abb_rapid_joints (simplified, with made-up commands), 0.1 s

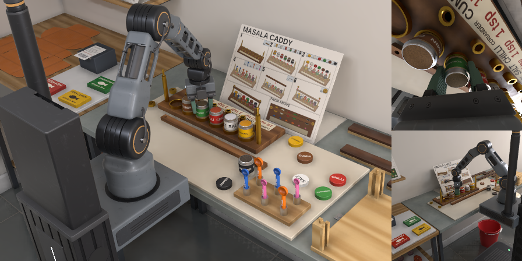R joints -18 33 105 0 41 -33, 491 142 75, 1 1 -100, 77 -64 0, 45. Torso joints 504. Base. Camera -668 -1101 1096, 56 62 -55, 70 -71 -9
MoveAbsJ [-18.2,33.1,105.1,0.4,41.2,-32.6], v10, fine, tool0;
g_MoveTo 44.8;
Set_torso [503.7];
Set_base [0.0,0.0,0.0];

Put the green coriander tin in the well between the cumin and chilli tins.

MoveAbsJ [-18.2,33.5,105.1,0.3,40.8,-32.5], v30, fine, tool0;
g_MoveTo 35.0;
